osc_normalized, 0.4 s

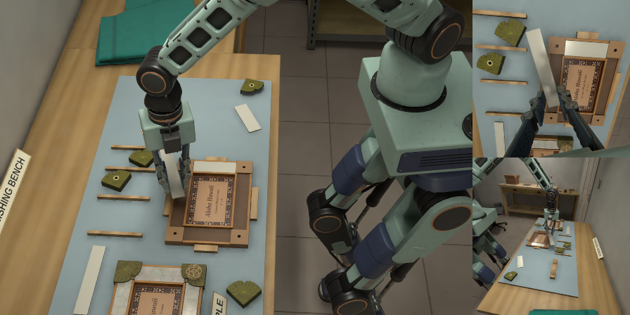R 514 78 83, -1 4 -100, -99 -17 0, 26. Base. Camera 457 893 1037, -6 -67 -74, -100 10 -1

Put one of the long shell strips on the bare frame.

[0.013, 0.232, -0.031, 0.025, 0.003, -0.405, 0.71, 0.000, 0.000, 0.000]
